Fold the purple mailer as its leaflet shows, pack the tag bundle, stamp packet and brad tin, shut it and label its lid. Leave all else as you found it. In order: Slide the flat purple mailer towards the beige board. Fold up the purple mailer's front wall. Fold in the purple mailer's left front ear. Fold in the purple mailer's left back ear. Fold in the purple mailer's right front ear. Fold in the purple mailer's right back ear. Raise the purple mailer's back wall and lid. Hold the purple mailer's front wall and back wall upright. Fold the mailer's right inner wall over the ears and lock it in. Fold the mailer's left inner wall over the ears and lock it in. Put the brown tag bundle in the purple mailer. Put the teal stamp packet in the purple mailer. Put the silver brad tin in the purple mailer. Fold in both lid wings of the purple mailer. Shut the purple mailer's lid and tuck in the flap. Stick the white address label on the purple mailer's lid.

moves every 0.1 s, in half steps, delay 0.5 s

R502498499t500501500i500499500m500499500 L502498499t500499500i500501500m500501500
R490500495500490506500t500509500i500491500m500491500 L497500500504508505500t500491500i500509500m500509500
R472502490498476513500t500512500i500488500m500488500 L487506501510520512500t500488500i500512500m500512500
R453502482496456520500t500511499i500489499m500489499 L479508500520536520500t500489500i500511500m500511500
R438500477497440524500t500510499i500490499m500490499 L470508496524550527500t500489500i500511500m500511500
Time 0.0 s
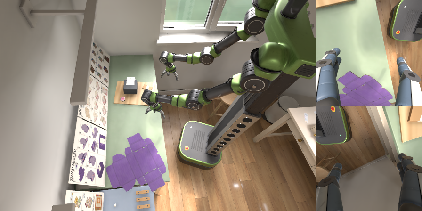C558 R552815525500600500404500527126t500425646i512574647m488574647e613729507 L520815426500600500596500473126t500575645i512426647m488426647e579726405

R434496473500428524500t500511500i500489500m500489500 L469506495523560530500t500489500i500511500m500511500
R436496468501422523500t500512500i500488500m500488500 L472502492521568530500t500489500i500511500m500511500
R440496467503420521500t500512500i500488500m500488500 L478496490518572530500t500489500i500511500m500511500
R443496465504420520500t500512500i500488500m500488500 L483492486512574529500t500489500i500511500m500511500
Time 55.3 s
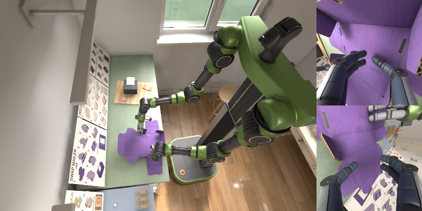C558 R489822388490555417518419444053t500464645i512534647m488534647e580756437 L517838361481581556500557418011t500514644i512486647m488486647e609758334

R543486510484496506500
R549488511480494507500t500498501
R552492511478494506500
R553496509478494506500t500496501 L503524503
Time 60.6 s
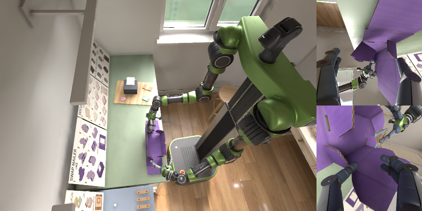C558 R510820392489535407533413463051t500465645i512534647m488534647e604758440 L534827339474558578404490476126t500575645i512426647m488426647e632758338

Lt500523486
Lt500521485
Lt500514489
hold
hold
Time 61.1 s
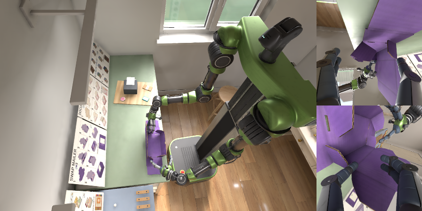C558 R510820392489535407533413463052t500465646i512534647m488534647e604758440 L534827339474558578404490476126t500578644i512427647m488427647e632758338

hold
hold
hold
L490520528
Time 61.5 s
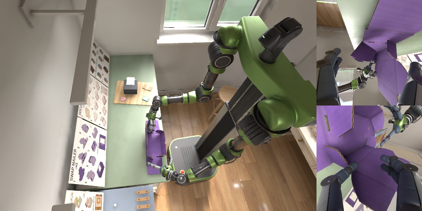C558 R510820392489535407533413463052t500465645i512534647m488534647e604758440 L534827339474558578404490476126t500601629i512428647m488428647e632758338

L481536551499502498500
L474544562
L472538553
L476526534
L476514518500502497500
L474504509502508493500
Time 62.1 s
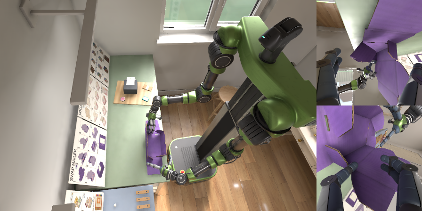C558 R510820391489535407533413463052t500465645i512534647m488534647e604758440 L533829343475558578403490476126t500604627i512428647m488428647e631758337

L467496508501514489500
L465496509501520486500
Rt500468498 L467498510501522483500m500501501
L471498509501518486500m500502502
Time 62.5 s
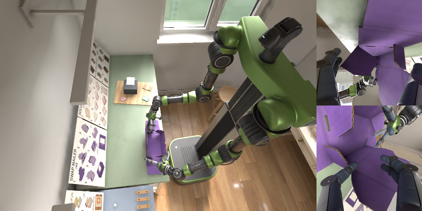C558 R510820392489535407533413463052t500465645i512534647m488534647e604758440 L529834350476558578403491477126t500604627i512428647m488428647e628758334

L477498507501512492500m500504502
Rt500468497 Lm500506502
Lm500507502
Lm500505501
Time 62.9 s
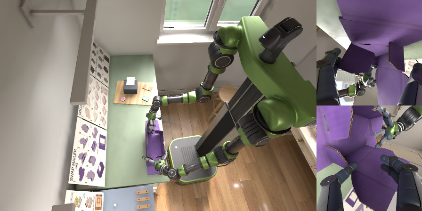C558 R510820391489535407533413463052t500465645i512534647m488534647e604758440 L524834351488559580401498486126t500604627i512428647m488426646e619758331

Lm500503500
Lm500499499
Lm500495498
Lm500492497
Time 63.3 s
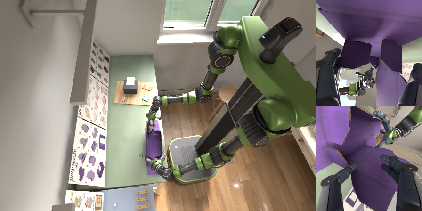C558 R510820391489535407533413463052t500465645i512534647m488534647e604758440 L522834352494559581400501492126t500604627i512428647m488430648e614758330

Lm500492497
Lt500477516i500507500m500502501
Lt500459519i500512500
Lt500464515i500512500m500505502
Lt500480505i500511499
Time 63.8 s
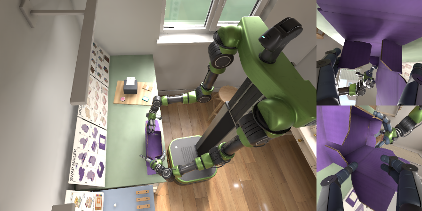C558 R510820391489535407533413463052t500465645i512534647m488534647e604758440 L522834352494559581400501492126t500604627i512428647m488428646e614758330

Lt500497503i500505502m500505502
Lt500495504i500511503m500508503
Lt500490505i500516504m500512503
Lt500487504i500517503
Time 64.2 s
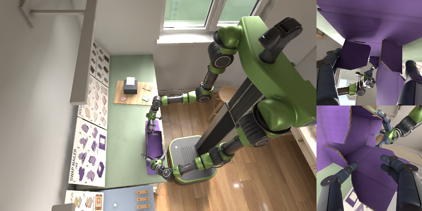C558 R510820391489535407533413463052t500465645i512534647m488534647e604758440 L522833352494559581400501492126t500577643i512436647m488426646e614758330

Lm500506502
L497504503m500504501
L497506503i500517502
hold
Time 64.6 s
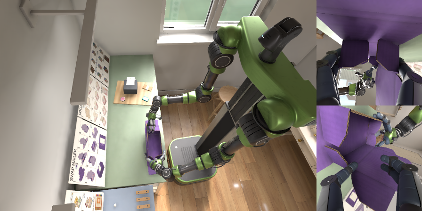C558 R510820392489535407533413463052t500465645i512534647m488534647e604758440 L522833352494559581400501491122t500572645i512435646m488431648e614758330

hold
hold
R505506506t500481500i500497500m500497500
R506492510t500497500 Lt500490503i500518503m500505502
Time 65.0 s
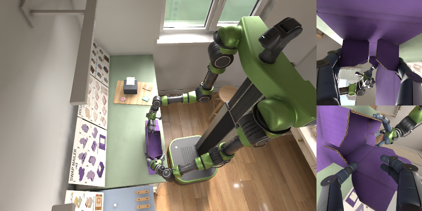C558 R510820391489535407533413463052t500465645i512534647m488534647e604758440 L522834352494559581400501491119t500571646i512436647m488434648e614758330

R505484512509502492500t500508499i500493499m500493499
R501482510521504487500t500518496i500489497m500489497
R497480505531506487500t500521495i500487497m500487497
R498482504535506485500t500497501i500504501m500504501
R497482503535506485500
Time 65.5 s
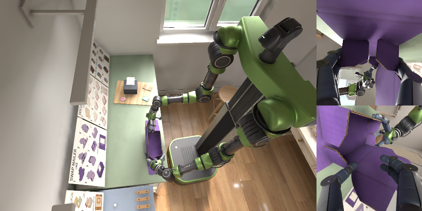C558 R511819392489535407533413463052t500463646i512532647m488532647e604758440 L522834352494559581400502491119t500571646i512436647m488434648e614758330

R495482504535506485500
R494484505535508485500 L503502500500500500500
R491484505534508487500
R479480503523504490500
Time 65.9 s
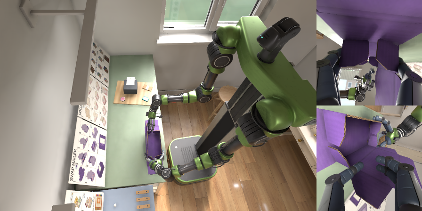C558 R510817393490549413525417450026t500479643i512522645m488522645e605758441 L521834352494559581400502492119t500571646i512436647m488434648e614758330

R470480502
R489500512
R520528523502500499500
R537554531
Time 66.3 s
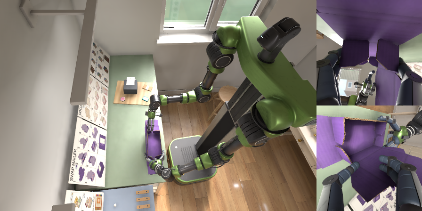C558 R509814394491566425516427434045t500468645i512531647m488531647e602758441 L521834352494559581400502492119t500571645i512437647m488434648e614758330

R536564530 Lt500490503i500519502m500506501
R525566520
R514562507
R509548479
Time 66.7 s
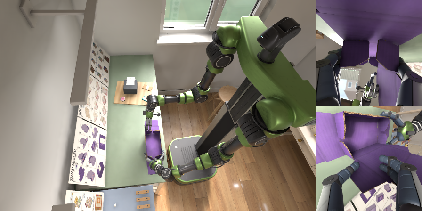C558 R507814396493570429514430430045t500468645i512531647m488531647e598758440 L521834352494559581400502492119t500571645i512437647m488434649e614758330

R507532457
R507516447
R509506455
R513502494
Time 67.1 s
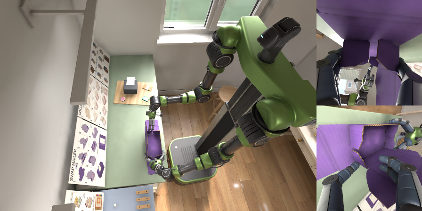C558 R512825400493570429513430430045t500468645i512531647m488531647e602758441 L521834352494559581400502492118t500572645i512437647m488436648e614758330

R520502533
R541502547
R555498539
R553500507
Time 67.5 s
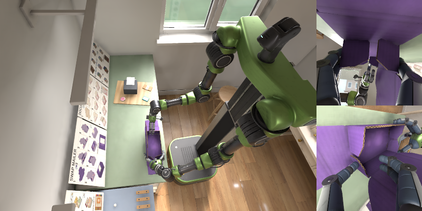C558 R513829393493571430513431429047t500467645i512531647m488531647e601758440 L521834352494559581400502492119t500572645i512437647m488436648e614758330

R538500477
R521500460
R508498464
R496494501
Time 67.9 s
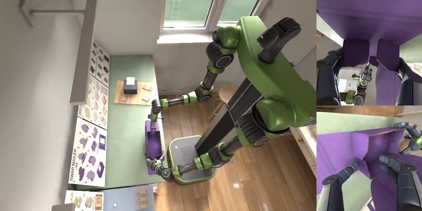C558 R518829398493570429513430429046t500468645i512531647m488531647e607758442 L521834352494559581400502492119t500572645i512437647m488436648e614758330

R484492543
R474490586
R468492613
R467498629
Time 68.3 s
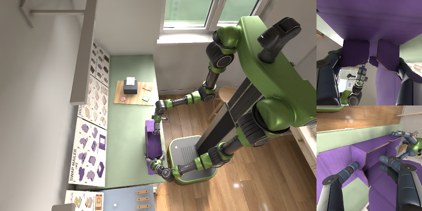C558 R523829394493571430513431429047t500467646i512531647m488531647e610758443 L521834352494559581400502492119t500572645i512437647m488436648e614758330

R468504631
R476516616
R485522590
R495522555
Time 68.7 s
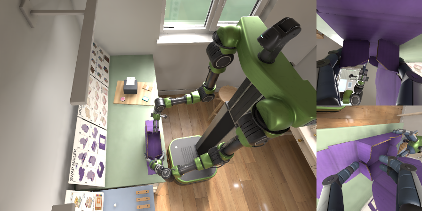C558 R519828404493570429513430430046t500468646i512531647m488531647e609758441 L521834352494559581400502492119t500572645i512437647m488436648e614758330

hold
hold
hold
hold
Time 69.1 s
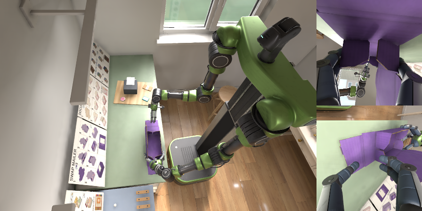C558 R515830424493570429513430430046t500468646i512531647m488531647e604758440 L521834352494559581400502492119t500572645i512437647m488436648e614758330

hold
hold
R503498500
R504496502
hold
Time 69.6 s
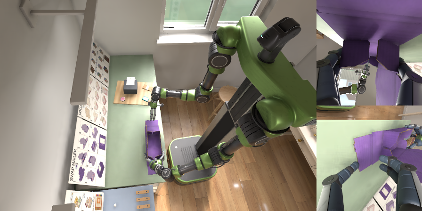C558 R514831427493570429513430429046t500468646i512531647m488531647e603758440 L521834352494559581400502492119t500572645i512437647m488436648e614758330

R504498502
hold
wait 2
R500506497498502501500
R500512494
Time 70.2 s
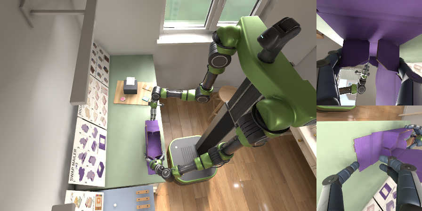C558 R515831427493570429513430429046t500468646i512531647m488531647e604758440 L521834352494559581400502492119t500572645i512437647m488436648e614758330

R501520489
R501522486
R503518482
R503508479
R504496483
R504486486t500499500
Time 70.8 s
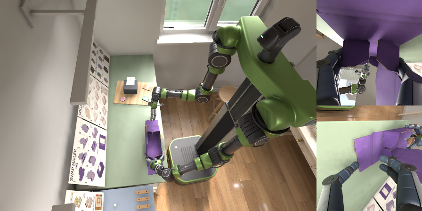C558 R515832427492570429513430430046t500468646i512531647m488531647e604758440 L521834352494559581400502492119t500572645i512437647m488436648e614758330

R502476487
R503468485
R504462478t500504500
R506460471t500506500
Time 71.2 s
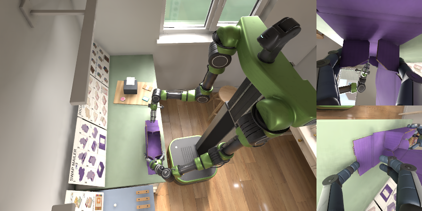C558 R515835424492570429513430430045t500468645i512531647m488531647e604758440 L521834352494559581400502492119t500572645i512437647m488436648e614758330

R507462462t500508500
R507464457t500507499
R506468455t500501500
R506474461t500499500
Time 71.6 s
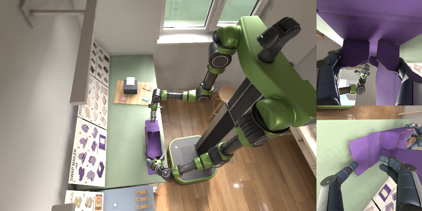C558 R515831422492570429513431429051t500463646i512531647m488531647e605758440 L521834352494559581400502492119t500572645i512437647m488436648e614758330

R502480499 Lm500506502
R497488539
R494514569
R494540569
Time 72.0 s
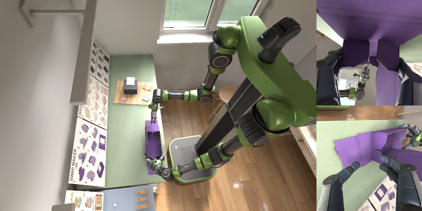C558 R516825416492570429513430429044t500470645i512531647m488531647e608758440 L521834352494559581400502492119t500572645i512437647m488436648e614758330

R497542548
hold
R502508509
hold
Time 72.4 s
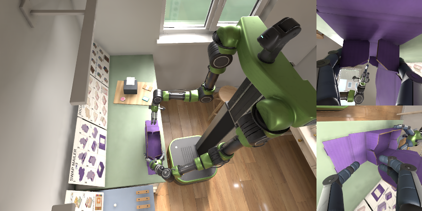C558 R515822416492570429513430430045t500468646i512531647m488531647e608758440 L521834352494559581400502492119t500572645i512437647m488436649e614758330

hold
hold
R500508506
R499518508
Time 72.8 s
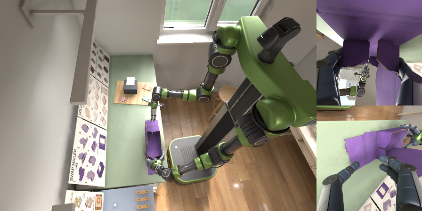C558 R515827424492569429513430430045t500468646i512531647m488531647e605758440 L521834352494559581400502492119t500572645i512437647m488436649e614758330

R498526513
R498528513
R500528506
R502526493
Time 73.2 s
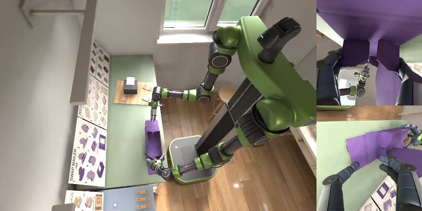C558 R515828424492570429513430430045t500468646i512531647m488531647e605758440 L521834352494559581400502492119t500572645i512437647m488436649e614758330

R504520483
R503510479
R504496483
R504486489t500499500
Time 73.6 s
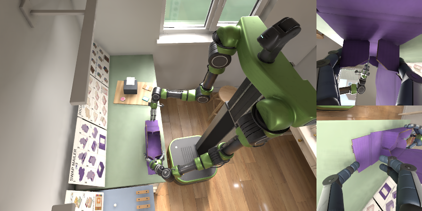C558 R514832426492570429513430430045t500468646i512531647m488531647e603758440 L521834352494559581400502492119t500572645i512437647m488436649e614758330

R504476489
R503468485
R504462478
R505460469t500505500
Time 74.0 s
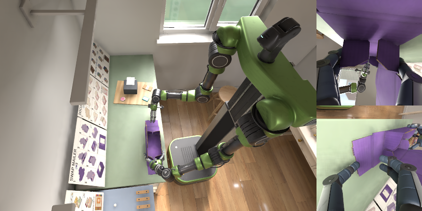C558 R514835424492570429513430430046t500468646i512531647m488531647e603758440 L521834352494559581400502492119t500572645i512437647m488436649e614758330

R507460462t500508499
R508464454
R506468455t500501500
R506474461
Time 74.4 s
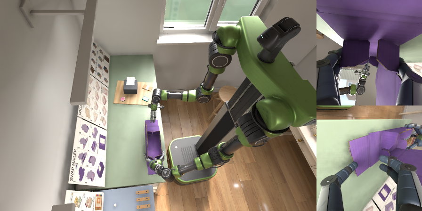C558 R515830422491570430513431429051t500462646i512531647m488531647e605758440 L521834352494559581400502492119t500572645i512437647m488436649e614758330

R502480499
R499488541t500499500
R494514569
R494540569
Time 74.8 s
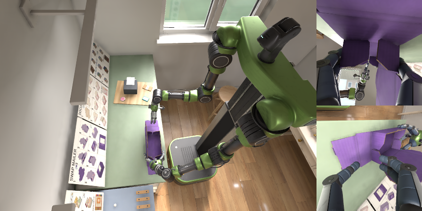C558 R515824415492570429513430429044t500469645i512531647m488531647e608758440 L521834352494559581400502492119t500572645i512437647m488436649e614758330

R497542548
hold
hold
R501500502
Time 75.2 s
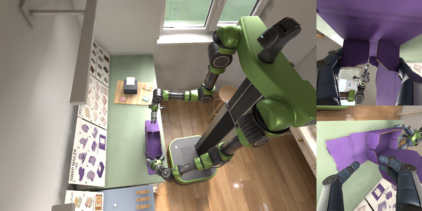C558 R515822418492570429513430430046t500468645i512531647m488531647e607758440 L521834352494559581400502492119t500572645i512437647m488436649e614758330

hold
hold
R500508506
R501518510
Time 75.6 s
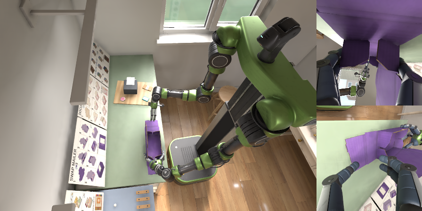C558 R515828424492570429513430430046t500468645i512531647m488531647e605758440 L521834352494559581400502492119t500572645i512437647m488436649e614758330

R499526514
R499528514
R500528506
R502528493
R504520483
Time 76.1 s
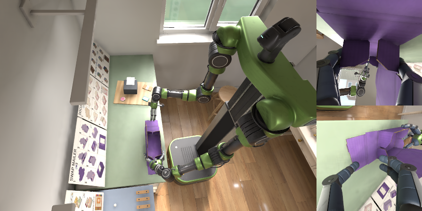C558 R515829425492570429513430430046t500468645i512531647m488531647e605758440 L521834352494559581400502492119t500572645i512437647m488436649e614758330

R506510479
R504494483
R502486487
R502476487
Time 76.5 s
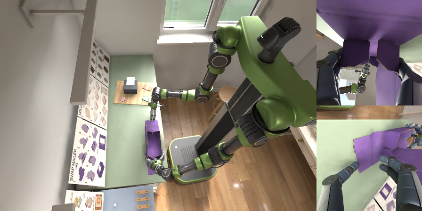C558 R514834426492570429513430430046t500468645i512531647m488531647e603758440 L521834352494559581400502492119t500572645i512437647m488436649e614758330

R503470485500498500500
R504462478
R505460472t500506500
R507460462t500508500
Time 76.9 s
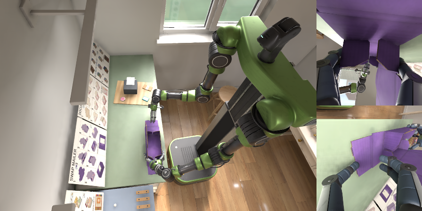C558 R515834423492570429513430430048t500466646i512531647m488531647e604758440 L521834352494559581400502492119t500572645i512437647m488436649e614758330

R507464457t500506500
R506468455t500501500
R506474461t500499500
R500480497
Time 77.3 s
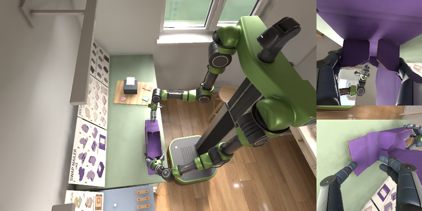C558 R515828421492571430513431429050t500464646i512531647m488531647e606758440 L521834352494559581400502492119t500572645i512437647m488436649e614758330

R496488541
R492514568
R494538569
R497540548
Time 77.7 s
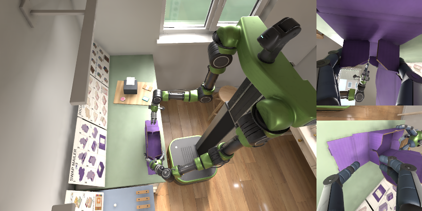C558 R516823413492570429513431429045t500469646i512531647m488531647e608758440 L521834352494559581400502492119t500572645i512437647m488436649e614758330

hold
R502508509
hold
hold
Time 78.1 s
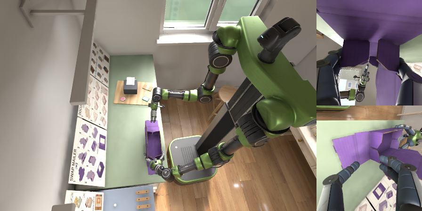C558 R515824421492570429514430430045t500468646i512531647m488531647e606758440 L521834352494559581400502492119t500572645i512437647m488436649e614758330

hold
R500518506
R499534511500502500500
R499542511
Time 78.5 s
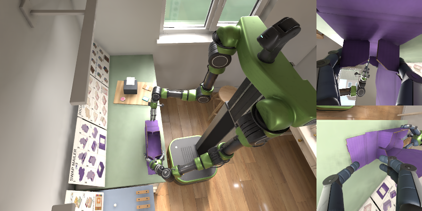C558 R515827424492570429514430430045t500468646i512531647m488531647e605758440 L521834352494559581400502492119t500572645i512437647m488436649e614758330

R500536506
R501526502
R503518500
hold
Rt500498500
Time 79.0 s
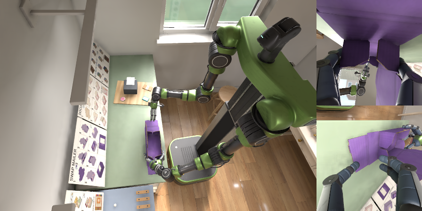C558 R514831425492570429513430430045t500468646i512531647m488531647e604758440 L521834352494559581400502492119t500572645i512437647m488436649e614758330

hold
Rt500496501
Rt500495501
Rt500494501
